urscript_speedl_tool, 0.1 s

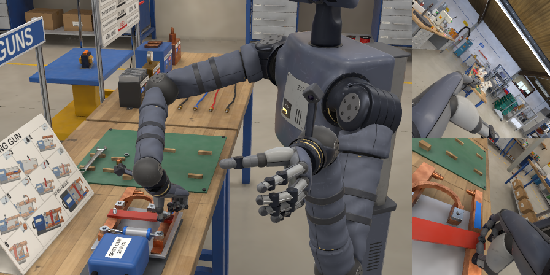R -109 817 1286, 0 100 1, 49 -1 87, 5, tips 18 31 106, 18 60 108, 7 44 73, -10 40 65, -21 40 58. L 53 371 690, -92 -4 -40, -40 11 91, 96, tips 15 12 123, 21 -106 124, 4 -106 125, -13 -107 122, -28 -104 102. Base. Camera 872, 0 41 91, 100 1 0

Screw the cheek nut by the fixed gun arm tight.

speedl(in_tool([0.006, 0.001, 0.001, 0.00, -0.01, 0.69]), a=5) # right
rq_move(255) # right
set_thumb([0.004, 0.014, -0.004]) # right
set_index([0.002, -0.029, -0.007]) # right
set_middle([0.000, 0.001, -0.016]) # right
set_ring([0.000, 0.000, -0.015]) # right
set_little([0.000, 0.000, 0.000]) # right
speedl(in_tool([0.000, 0.000, 0.000, 0.00, 0.00, 0.00]), a=5) # left
rq_move(0) # left
set_thumb([0.000, 0.000, 0.000]) # left
set_index([0.000, 0.000, 0.000]) # left
set_middle([0.000, 0.000, 0.000]) # left
set_ring([0.000, 0.000, 0.000]) # left
set_little([0.000, 0.000, 0.000]) # left
set_base([0.000, 0.000, 0.00])
